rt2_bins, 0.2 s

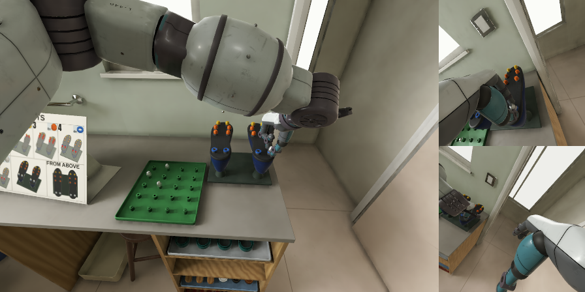R 469 -433 469, 0 0 -100, 100 0 0, 119, tips 21 -14 152, 30 130 154, 6 130 155. L 707 -143 175, 7 2 -100, -94 -33 -8, 4, tips 21 -41 153, 24 -76 155, 8 -54 93. Base. Head 3 36. Camera 243 4 514, 81 4 -59, 5 -100 0

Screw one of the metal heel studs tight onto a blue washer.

0 128 128 128 128 128 128 0 128 128 128 128 128 128 128 128 128 128 128 128 128 128 128 254 128 126 127 128 130 127 128 128 127 128 128 128 128 128
